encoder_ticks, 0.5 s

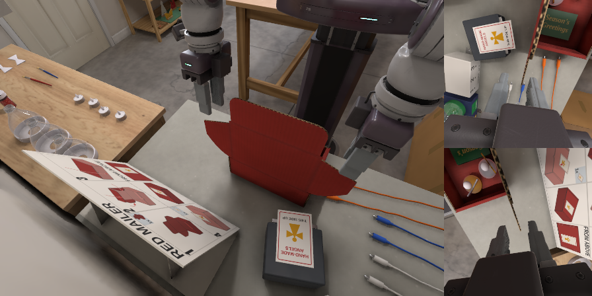R joints -2 45 9 68 5 48 -83, 607 -152 262, 16 7 -99, 98 -13 15, 31. L joints -3 50 6 64 5 52 -89, 620 147 258, 14 -7 -99, -99 -2 -14, 30. Torso joints 852. Base. Camera 906 90 615, -47 -36 -80, -52 85 -8
2020,2563,2152,2824,2102,2595,1103,31,2015,2621,2114,2773,2100,2634,1035,30,852,0,0,2048

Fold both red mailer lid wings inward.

2026,2599,2136,2778,2102,2627,1023,31,2015,2622,2114,2773,2100,2635,1035,30,852,0,0,2048
